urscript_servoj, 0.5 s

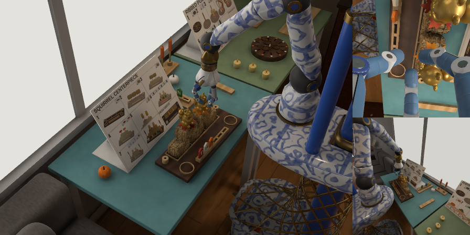R joints -50 12 -28 125 17 45 36, 368 170 230, -4 10 -99, 90 -43 -8, 21, tips 0 -19 147, 16 9 146, -16 9 146. Torso joints 563. Base. Camera -210 1245 1320, 40 -60 -70, -83 -55 -1
servoj([-0.8771, 0.2110, -0.4937, 2.1849, 0.2941, 0.7930, 0.6336])
rq_move(217)
set_thumb([0.000, -0.019, 0.147])
set_index([0.016, 0.009, 0.146])
set_middle([-0.016, 0.009, 0.146])
set_torso([0.563])
set_base([0.000, 0.000, 0.0000])

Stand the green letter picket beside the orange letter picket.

servoj([-0.6778, 0.3485, -0.6403, 1.9715, 0.4566, 0.9513, 0.6509])
set_thumb([0.000, -0.018, 0.146])
set_index([0.016, 0.010, 0.146])
set_middle([-0.016, 0.009, 0.147])
set_torso([0.564])
set_base([0.000, 0.000, -0.0001])
